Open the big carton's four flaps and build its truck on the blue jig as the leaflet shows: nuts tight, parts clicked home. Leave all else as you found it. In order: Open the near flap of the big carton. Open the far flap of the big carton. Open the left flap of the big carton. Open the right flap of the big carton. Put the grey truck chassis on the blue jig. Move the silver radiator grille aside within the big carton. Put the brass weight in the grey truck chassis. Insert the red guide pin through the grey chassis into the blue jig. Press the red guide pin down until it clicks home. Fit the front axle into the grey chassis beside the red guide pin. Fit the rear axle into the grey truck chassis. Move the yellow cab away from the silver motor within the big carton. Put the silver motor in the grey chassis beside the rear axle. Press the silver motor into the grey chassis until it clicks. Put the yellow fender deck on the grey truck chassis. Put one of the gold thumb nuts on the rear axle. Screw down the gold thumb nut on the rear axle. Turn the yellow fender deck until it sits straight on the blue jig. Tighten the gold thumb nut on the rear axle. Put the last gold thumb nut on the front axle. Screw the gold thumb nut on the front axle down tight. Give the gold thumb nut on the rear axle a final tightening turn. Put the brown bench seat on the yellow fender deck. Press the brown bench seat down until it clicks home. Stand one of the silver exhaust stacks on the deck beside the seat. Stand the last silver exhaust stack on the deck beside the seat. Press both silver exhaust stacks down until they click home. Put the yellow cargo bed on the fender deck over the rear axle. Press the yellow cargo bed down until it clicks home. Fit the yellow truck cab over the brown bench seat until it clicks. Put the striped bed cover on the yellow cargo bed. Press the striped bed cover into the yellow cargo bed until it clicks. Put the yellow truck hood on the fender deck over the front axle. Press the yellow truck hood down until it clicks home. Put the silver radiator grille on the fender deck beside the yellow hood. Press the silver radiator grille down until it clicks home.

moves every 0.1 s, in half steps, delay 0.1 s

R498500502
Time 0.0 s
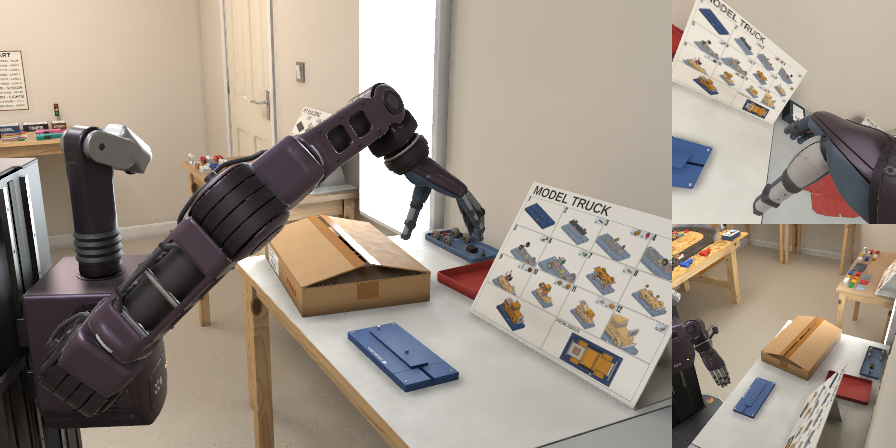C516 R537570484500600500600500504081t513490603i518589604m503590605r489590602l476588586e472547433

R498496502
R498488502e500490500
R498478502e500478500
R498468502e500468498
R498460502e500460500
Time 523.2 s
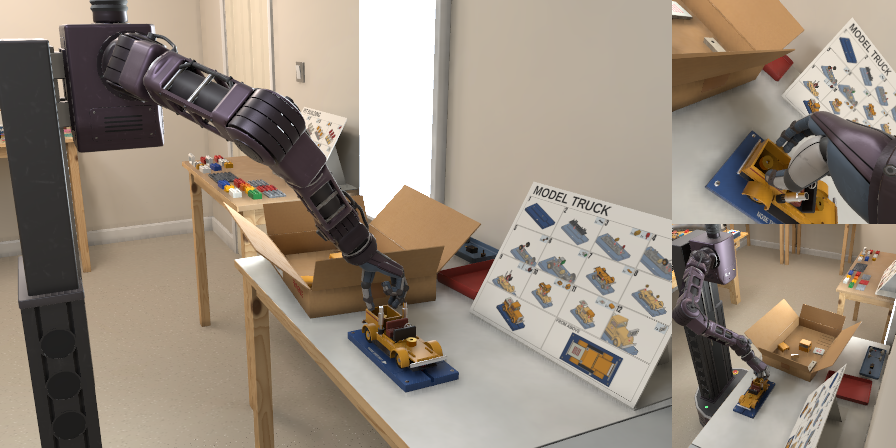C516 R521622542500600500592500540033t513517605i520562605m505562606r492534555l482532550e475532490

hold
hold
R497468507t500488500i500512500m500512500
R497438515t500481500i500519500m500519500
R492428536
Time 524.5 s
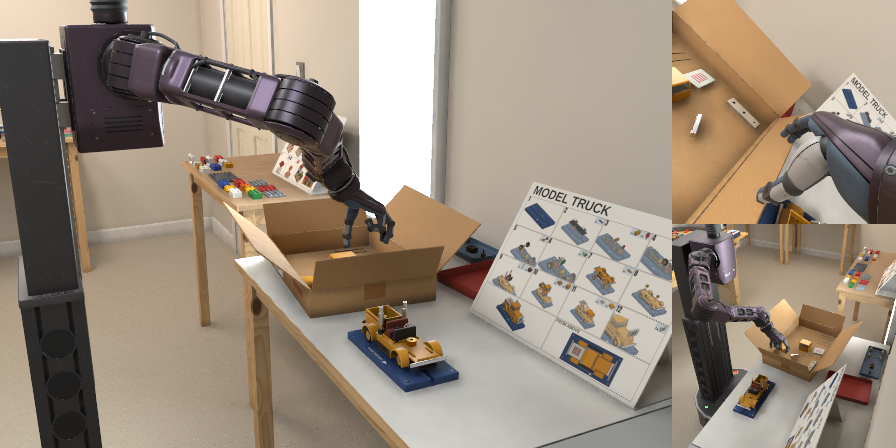C516 R515601578500600500593500538070t513498605i520580605m505580605r492534555l482532550e486529505

R480516607500502500500
R480520605500502500500e518530600
R480522603e512526601
R478524605500502498500e504526603
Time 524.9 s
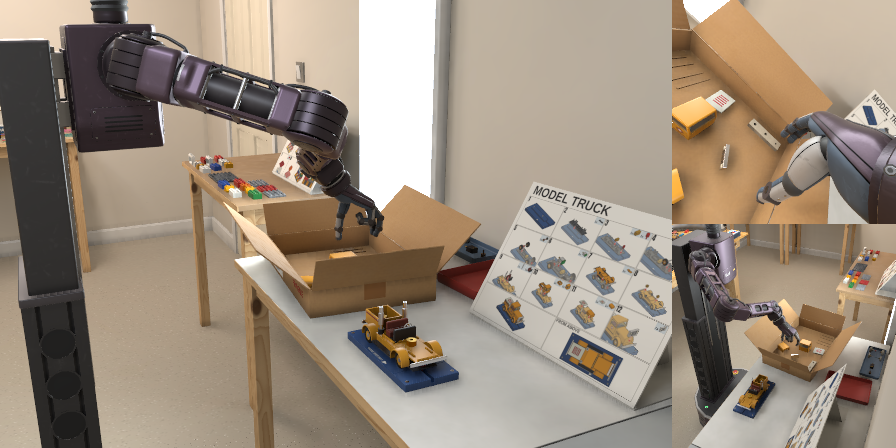C516 R511605600499600500593501536070t513498605i520580605m505580605r492534555l482532550e492535525

R478524605e494530605
R480522605500502500500e486528602
R481526601502502500500e479528599
R482538584
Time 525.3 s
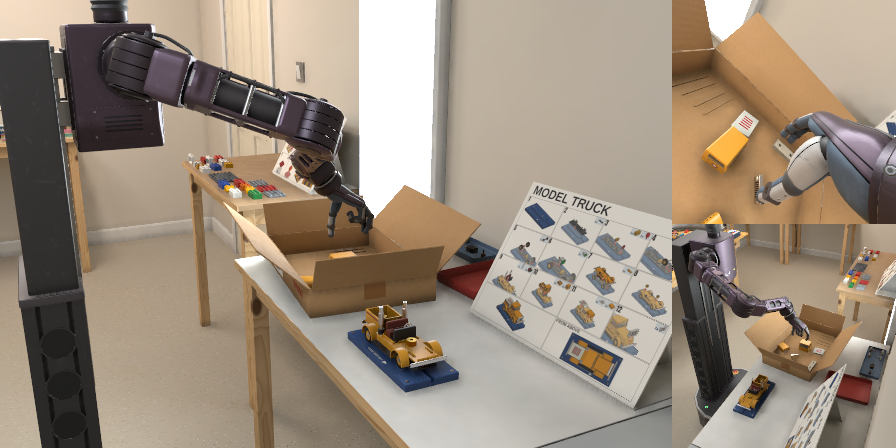C516 R507610622499600499594501535070t513498605i520580605m505580605r492534555l482532550e491541548

R485548566
R492556536500502498500
R496556513
R498536500
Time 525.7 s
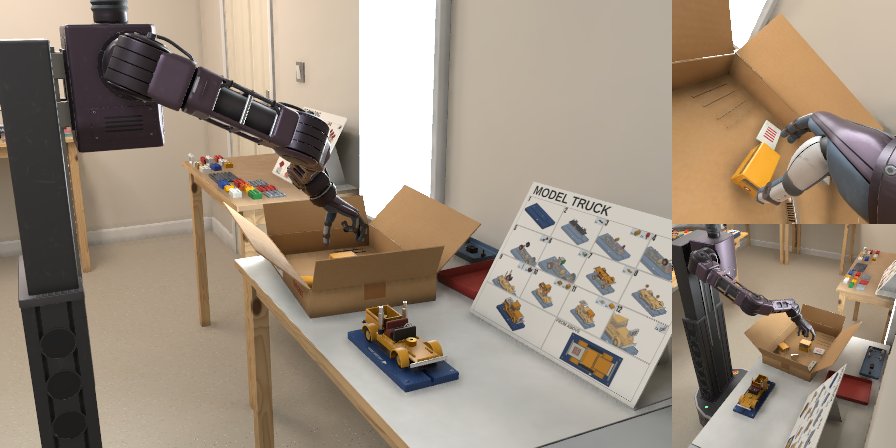C516 R505621633500600499594501534070t513498605i520580605m505580605r492534555l482532550e485548563

R500514498
hold
hold
hold
R498518498
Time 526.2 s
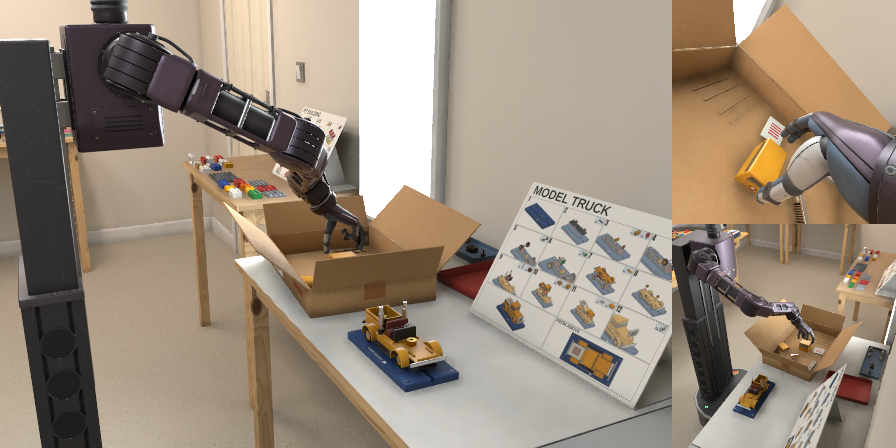C516 R505624633500600500594500534070t513498605i520580605m505580605r492534555l482532550e483551564

R498534498502502500500
R498534498
R496524501
R498514500
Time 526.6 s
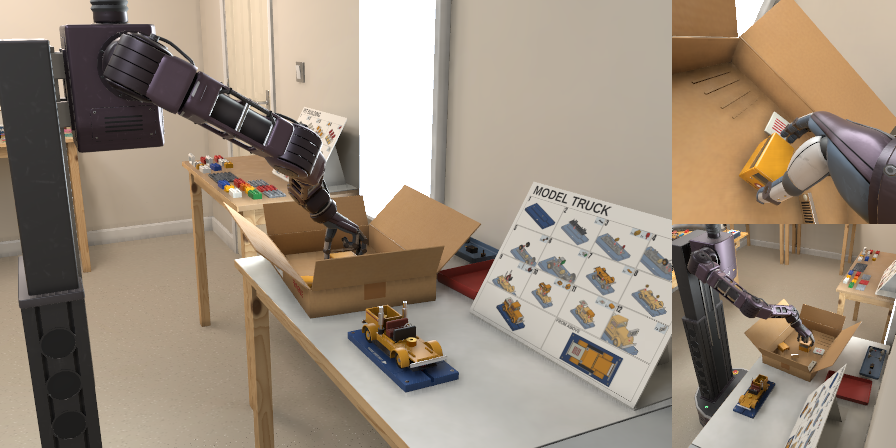C516 R505629633500600500594500533070t513498605i520580605m505580605r492534555l482532550e480554564

Re501496504
hold
hold
hold
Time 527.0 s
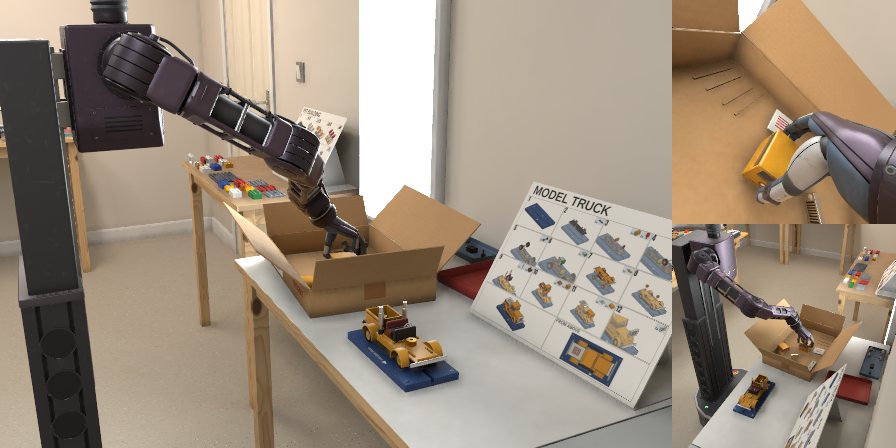C516 R505631633500600501594500533070t513498605i520580605m505580605r492534555l482532550e480554565

Rt500504500i500495500m500495500
hold
Rt500504500m500495500
Rt500504500i500496500m500495500
Rt500504500i500495500m500495500
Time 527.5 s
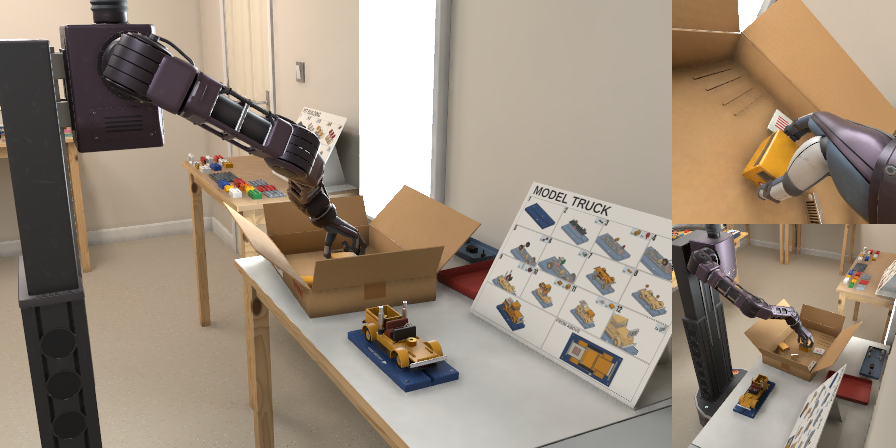C516 R505631633500600501594500533061t513502605i520576605m505576605r492534555l482532550e480554565

Rt500504500m500495500
Rt500504500i500496500m500495500
Rt500502500i500499500m500499500
Rt500508500i499497500m500497500r500500499l500501499
Rt500514500i499494500m500495499r500500497l501500498
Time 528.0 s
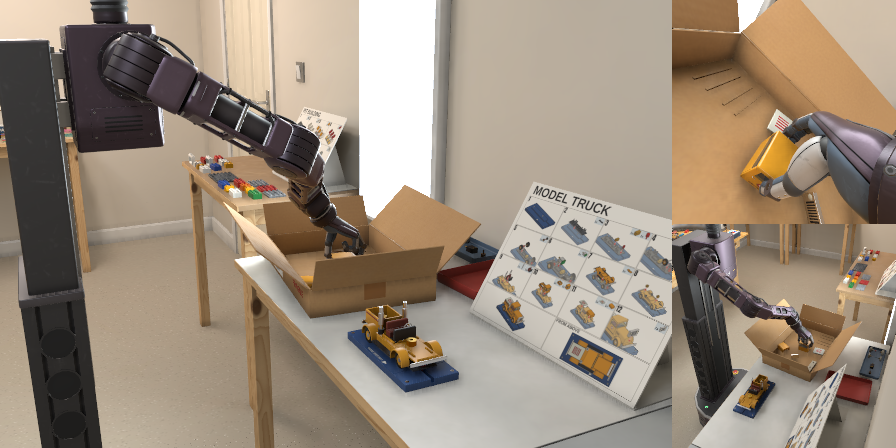C516 R505631633500600501594500533054t513504605i520571605m505571605r492534555l482532550e480554565

Rt500516499i499493500m500493499
Rt500516499i500492500m500492499l501501498
Rr500500498l501500498
Rt501515499r500500498
Rr499500498l500500498
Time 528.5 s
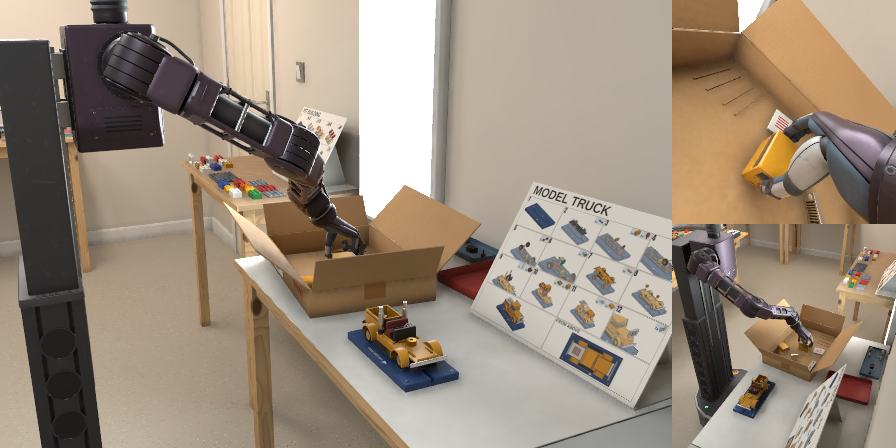C516 R505631633500600501594500533052t513506605i520571606m506571605r492534552l483533547e480554565

R498496498
R501476484r500500498l500500498
R508454462
R513440437500498500500
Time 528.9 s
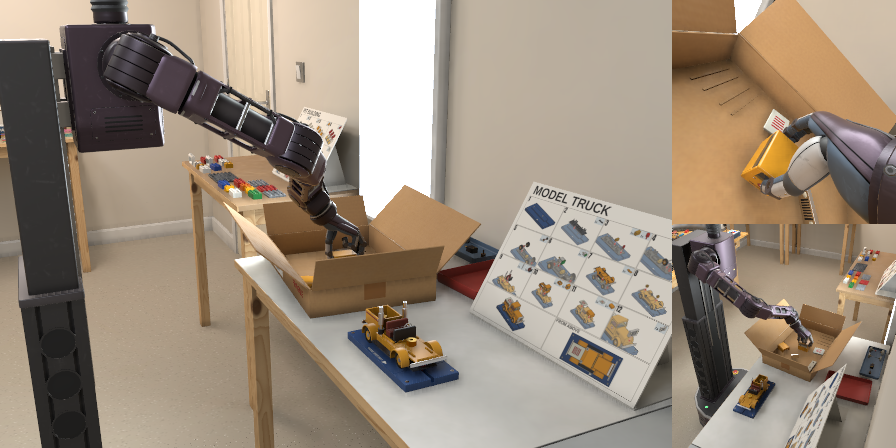C516 R506628631500600501594500533052t513506605i520571606m506571605r492534550l482533545e481553563

R516436420r500501498l500501499
R517436412e536450406
R517436412500498502500e528448408
R517436412e519448403
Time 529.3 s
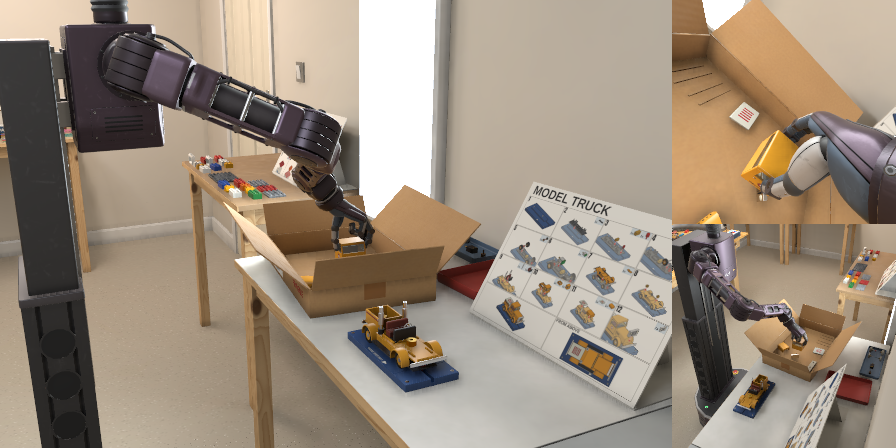C516 R510615614500600501594499534052t513506605i520571606m506571605r492535548l482534544e490545546

R517436412498498500500e512448405
R517436412498498500500e502450406
R517436410e493448404
R518442407500498500500t502515499i499492499r499501499l500501499e485448403
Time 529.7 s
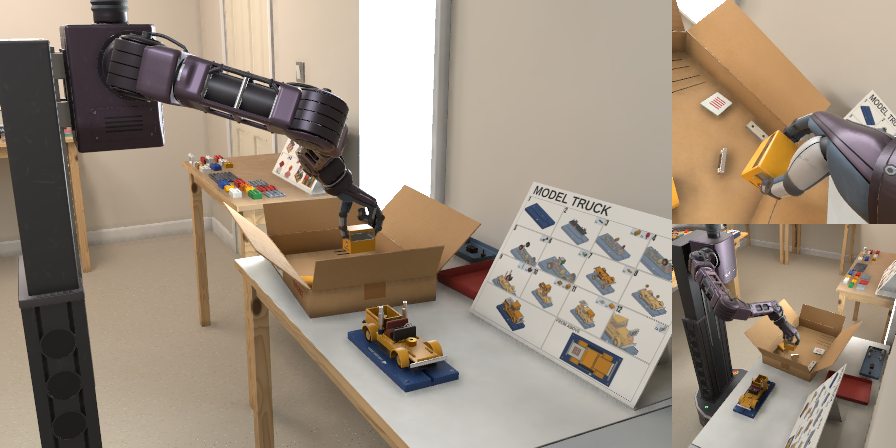C516 R514602596500600501594500535052t513506605i520571606m506571605r492535548l482534544e492534526

R518450405
R519462401498498500500
R520472397498498502500
R520488395498498502500
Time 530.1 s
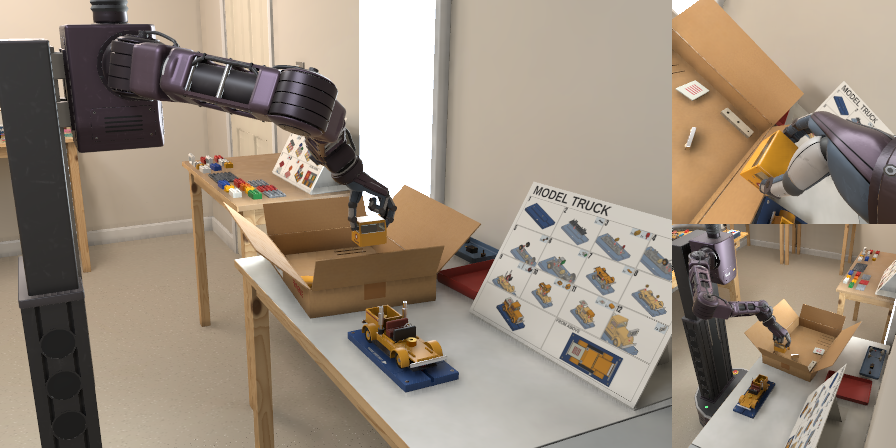C516 R518593575500600501593500536052t514506605i520571605m506571605r491535547l482535543e487525506

R520502395500498500500
R522516395500498500500
R522526397500498500500e451490444
R521536399t499515499r500501500e460494458
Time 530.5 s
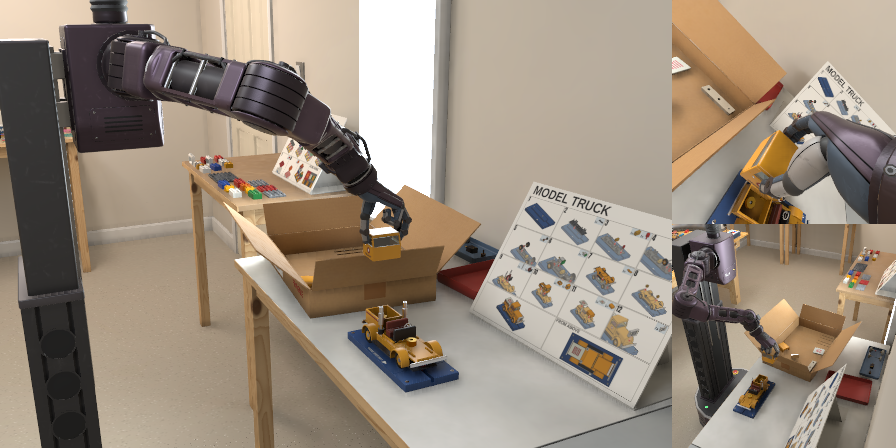C516 R523594553499600501593500538052t514506605i520571605m506571605r491535547l482535543e477522489

R521538401e466498467
R519538403498498500500e471496473
R516540408
R513542437
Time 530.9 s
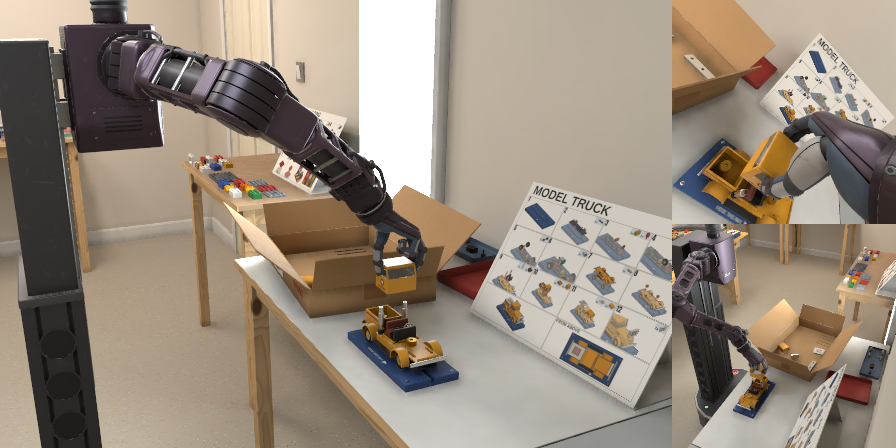C516 R527602532499600500592501539052t513506605i520571605m506571605r491536547l482535543e469521482

R505544469
R501544492
R498538502
R497522507500500498500
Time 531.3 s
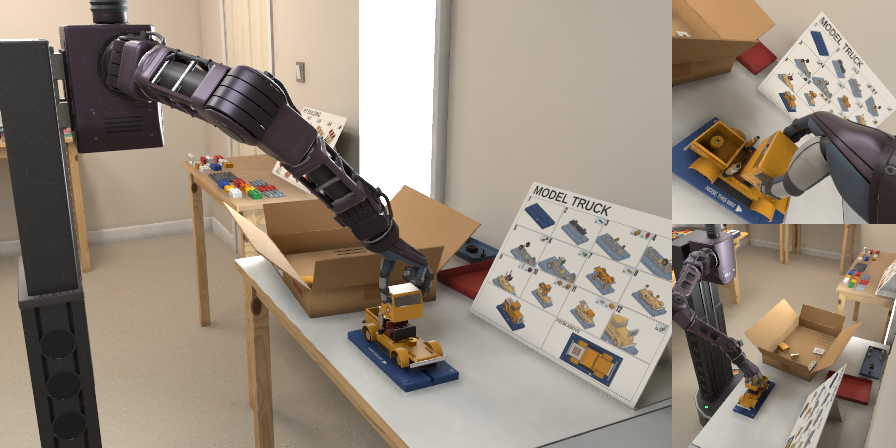C516 R529612525499600500592501539052t513506605i520571605m506571605r491536547l482535543e469523482

R497508505
hold
hold
hold
hold
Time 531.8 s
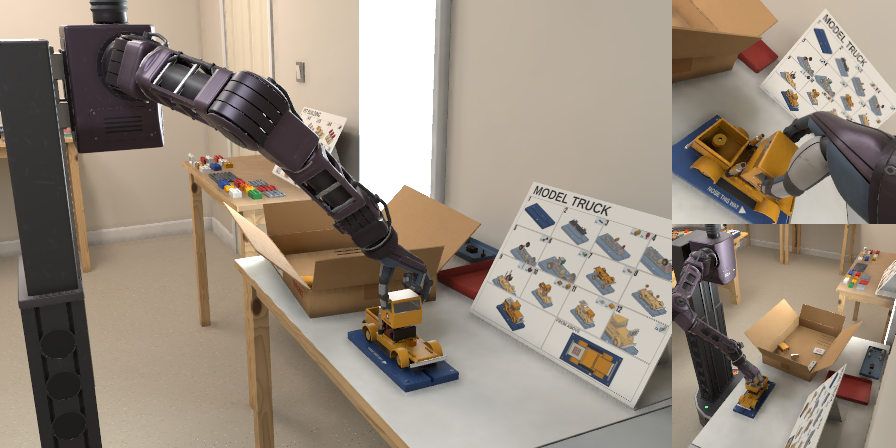C516 R529614526500600500592500539052t513506605i520571605m506571605r491536547l482535543e470525483

hold
R498504502502498500500
R498508502502496500500
R498512502t502515499
R498514500
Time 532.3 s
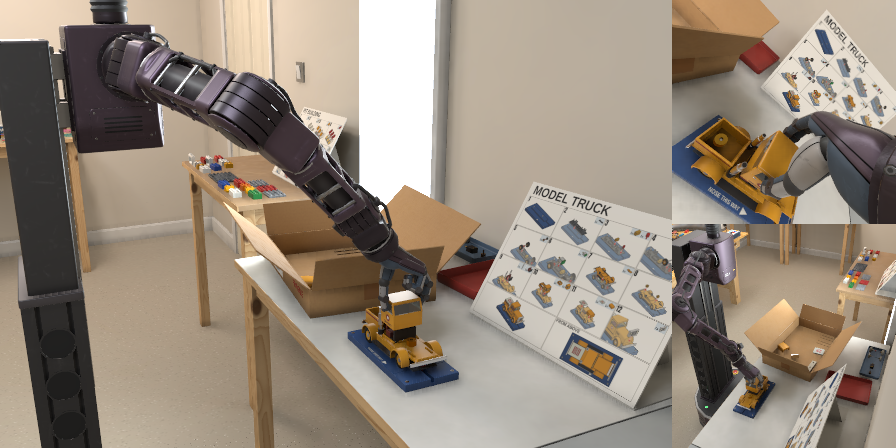C516 R529615526500600501591500541052t513506605i520571605m506571605r491536547l482535543e470526483

R498516502
R498516502
R498514502
R498512500
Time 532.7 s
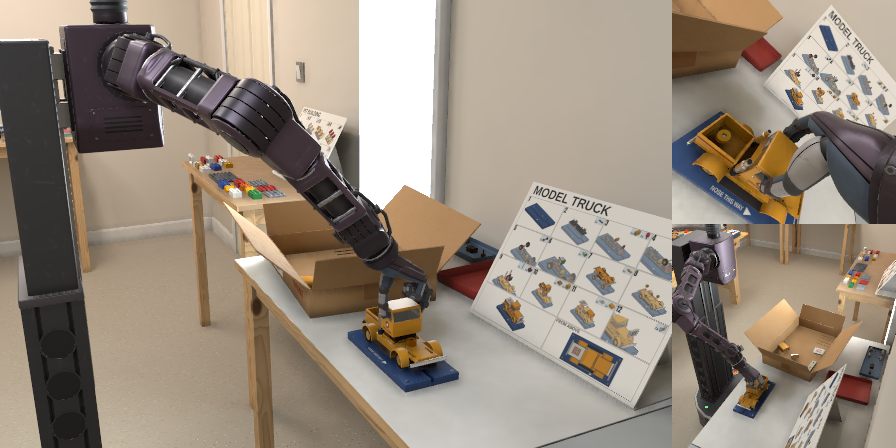C516 R529618526500600501591500541052t514506605i520571605m506571605r491536547l482535543e471528484

R498508500
hold
R500500502t500515499
hold
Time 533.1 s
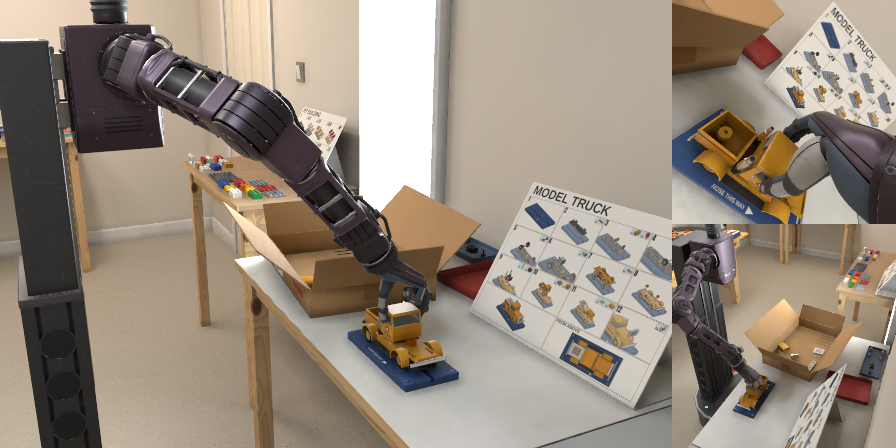C516 R529620526500600501591500541052t514506605i520571605m506571605r491536547l482535543e471529485

hold
hold
hold
R496500503500498498500
R497504505500496498500
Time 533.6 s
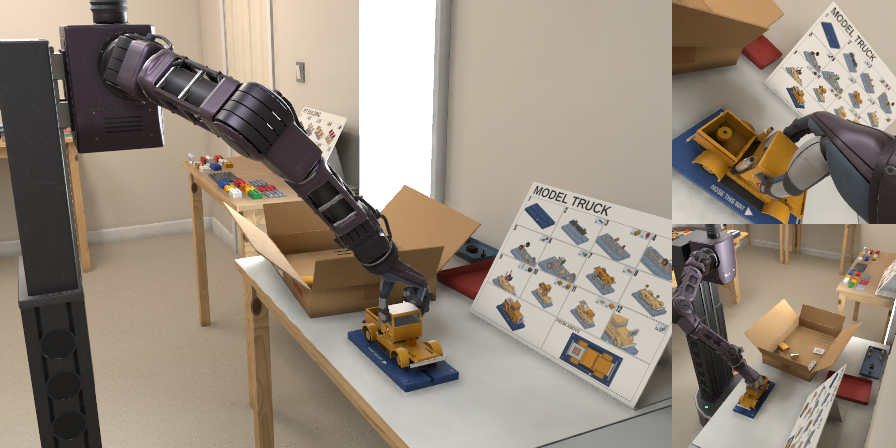C516 R529620526500600501591500541052t514506605i520571605m506571605r491536547l482535543e471529485

R496506503
R498506502
hold
hold
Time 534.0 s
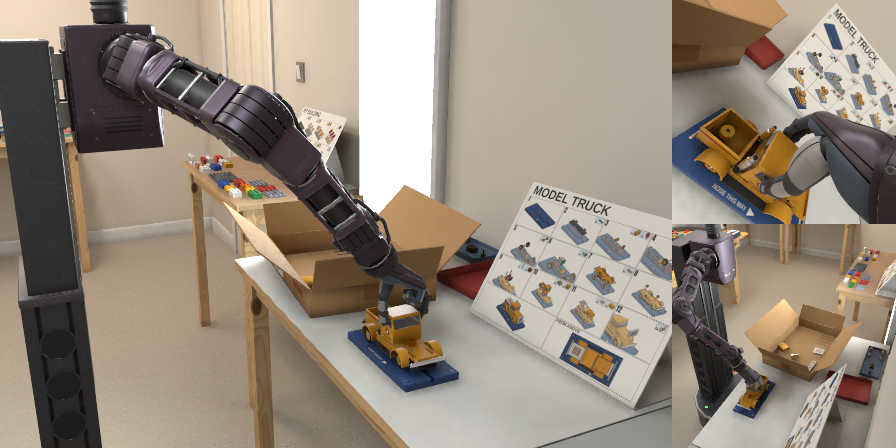C516 R529621526500600501591499542052t514506605i520571605m506571605r491536547l482535543e471530485

R498500500t499515499i500493500m499492498
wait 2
Rt500520497i500490499m500490498
Rt501534493i499483498m500483496r500500501l500500501
R498502502t503544486i498477496m499478493
R498506500r500499500
R498508500t503545485i498476495m499476493r500500499l500500499
R500512500
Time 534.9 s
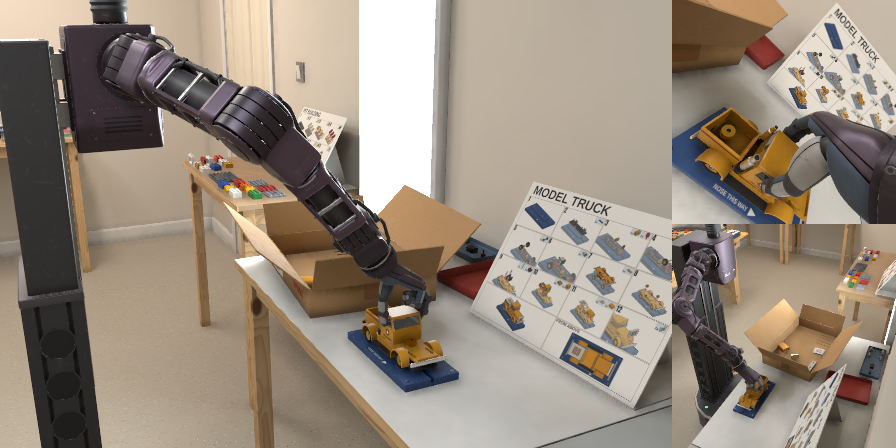C516 R528622526501600501591499542051t513507605i520570605m505570605r491536548l482535544e471530485

R500514498
R500516498
hold
R498516498
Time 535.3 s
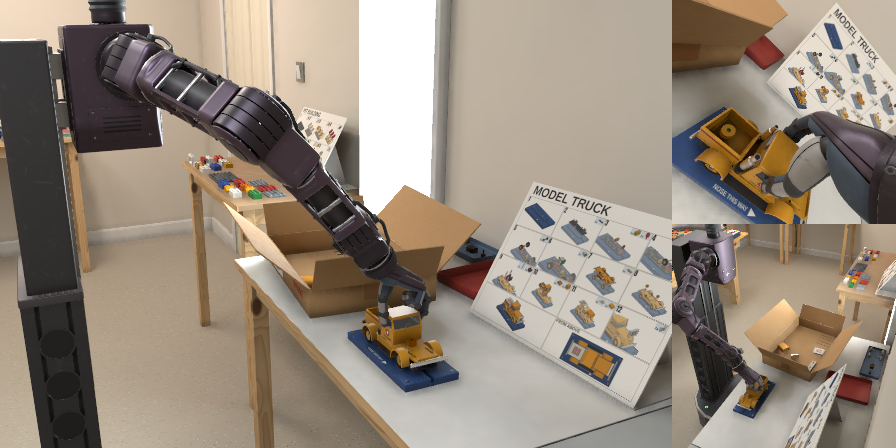C516 R529622526501600501591499542050t513507604i520570605m505570605r491536547l481535543e471531486

hold
R500514498
R500508498
R498504500
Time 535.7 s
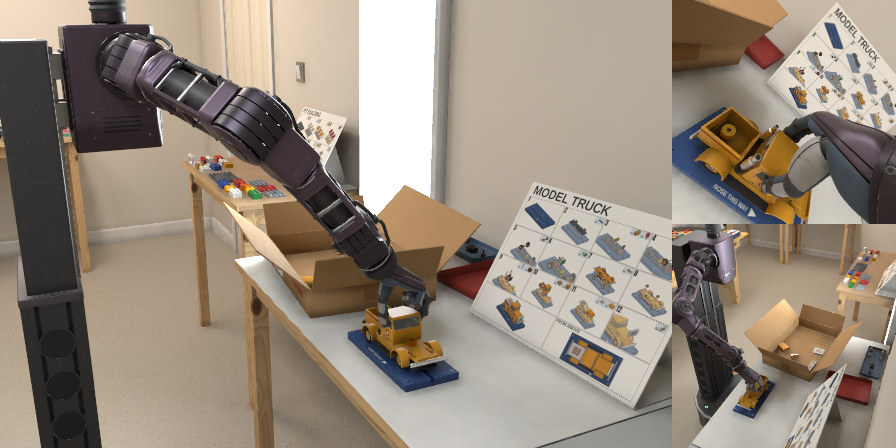C516 R529622526501600501591499542050t513507604i520570605m505570605r491536547l481535543e471531486

R498502500
R498500500
hold
R498498500
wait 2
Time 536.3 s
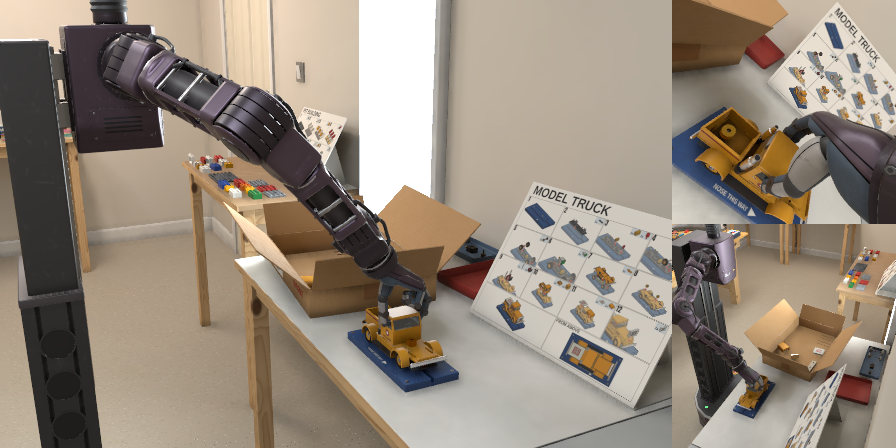C516 R528622526500600501591499542050t513507604i520570605m505570605r491536547l481535543e471531485

R498500500t502536492i498482498m500483496
Rt501513499i499494500m500494499
R498498500t500499500i500501500m500501500
Rt500497500i500503500m500503500
Rt500495500i500505500m500504500
Rt500489499i500511500m500511500r500499504l501499503
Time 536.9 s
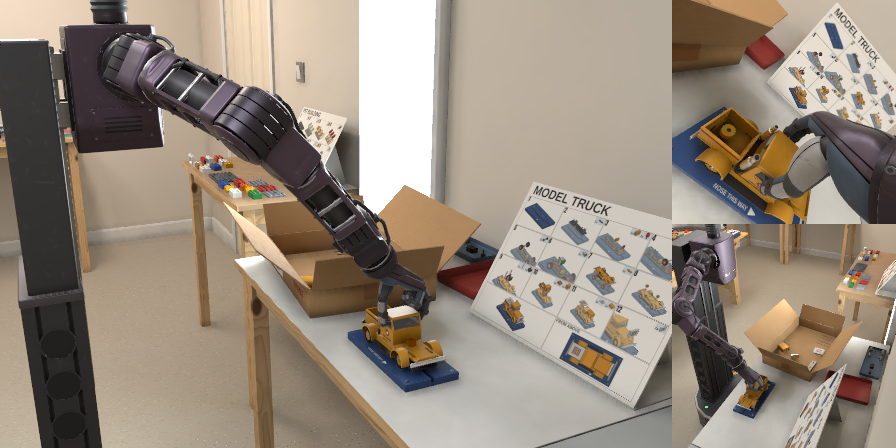C516 R528622526500600501591499542055t513504604i520572605m505572605r491536547l481535543e471530485

Rt500493500i500508500r500499503l500499503
Rt500498500i500502500m500503500r500498506l501498505
Rr500500503l500500503
Rt500503500r500500503l500500503
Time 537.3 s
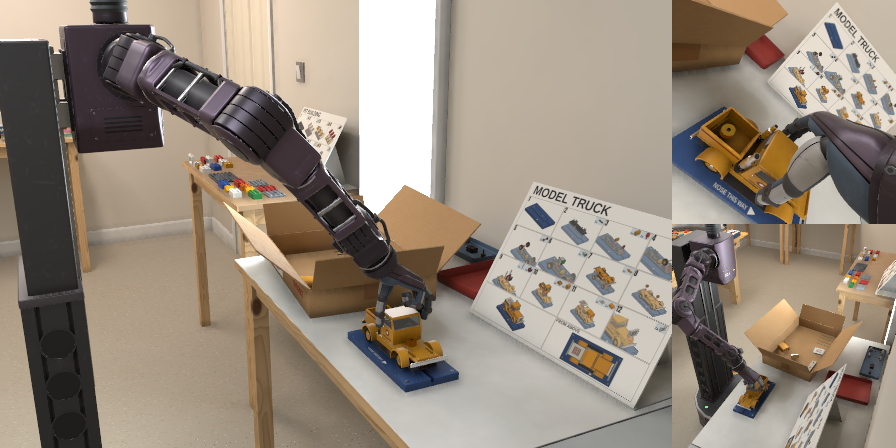C516 R528622526501600501591499542072t513496604i520581605m505582605r492535550l482534546e471530485

Rr500500502l500500501
Rl500500501
R498498502l501500501
R498486502r500500501
R498474500r500500501
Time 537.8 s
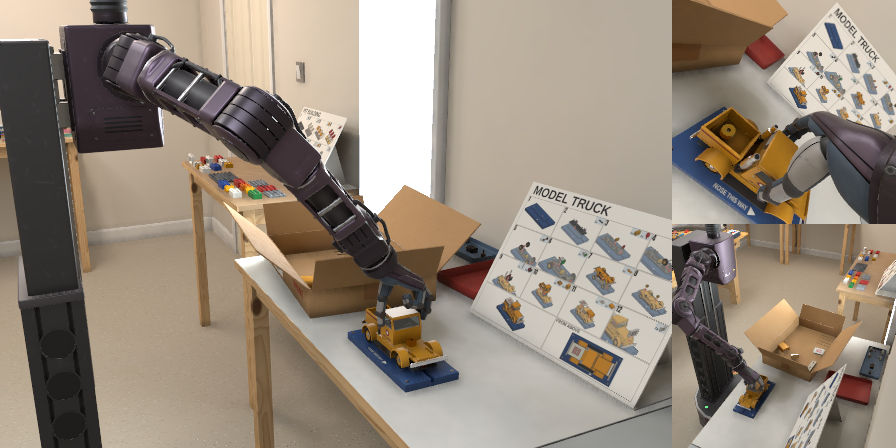C516 R528622526501600501591499542067t513499604i520579605m505579605r492534554l482533549e471530485

R500466500l500500501
R498470502
R498480502l500499501
hold
